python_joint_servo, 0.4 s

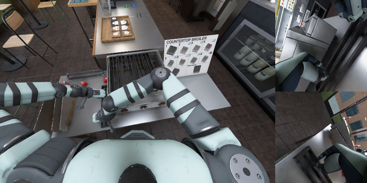R joints 91 -19 75 101 47 23 -81, 256 220 794, 24 -6 -97, -16 98 -10, 5, tips 12 27 105, 13 52 106, 6 37 62, -8 34 56. L joints 131 59 11 121 6 -7 -126, 408 245 794, 24 4 -97, -18 98 0, 5, tips 12 -27 105, 13 -52 105, 5 -36 62, -8 -34 55. Torso joints 673. Base. Head 0 60. Camera 119 3 1389, 50 0 -87, 0 -100 0
right.servo_j([1.582, -0.327, 1.310, 1.768, 0.829, 0.402, -1.412])
right.gripper.move(0.005)
right.move_thumb(0.012, 0.027, 0.105)
right.move_index(0.013, 0.052, 0.106)
right.move_middle(0.006, 0.037, 0.062)
right.move_ring(-0.008, 0.034, 0.056)
left.servo_j([2.285, 1.031, 0.195, 2.112, 0.107, -0.130, -2.200])
left.gripper.move(0.005)
left.move_thumb(0.012, -0.027, 0.105)
left.move_index(0.013, -0.052, 0.105)
left.move_middle(0.005, -0.036, 0.062)
left.move_ring(-0.008, -0.034, 0.055)
torso.move(0.673)
base.move(0.000, 0.000, 0.000)
head.move(0.002, 1.051)

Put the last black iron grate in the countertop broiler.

right.servo_j([1.522, -0.329, 1.231, 1.739, 0.751, 0.446, -1.464])
right.gripper.move(0.004)
right.move_thumb(0.013, 0.026, 0.105)
left.servo_j([2.139, 1.015, 0.244, 2.072, 0.043, -0.081, -2.243])
left.move_ring(-0.008, -0.034, 0.056)
torso.move(0.671)
